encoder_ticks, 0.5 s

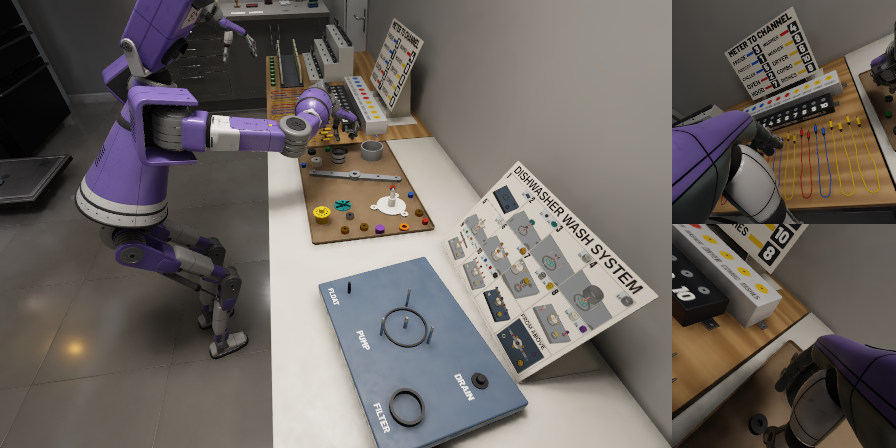R joints 102 21 -74 73 41 -77 61, 676 -83 74, -1 0 -100, 99 -17 0, 39, tips 15 20 124, 24 73 125, 6 75 125, -10 40 66. L joints 144 69 -74 126 90 -97 56, 419 239 333, 0 0 -100, -100 0 0, 96, tips 15 12 123, 21 -106 124, 4 -106 125, -13 -107 122. Torso joints 410. Base. Camera -31 -1120 730, 40 63 -66, 84 -54 -1
3213,2288,1209,2880,2518,1173,2742,39,15,20,124,24,73,125,6,75,125,-10,40,66,3683,2835,1211,3480,3076,942,2687,96,15,12,123,21,-106,124,4,-106,125,-13,-107,122,410,0,0,2048

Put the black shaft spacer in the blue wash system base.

3183,2285,1203,2868,2493,1203,2751,34,15,20,124,24,73,125,6,73,125,-10,40,65,3683,2835,1211,3479,3076,942,2687,96,15,12,123,21,-106,124,4,-106,125,-13,-107,122,410,0,0,2048
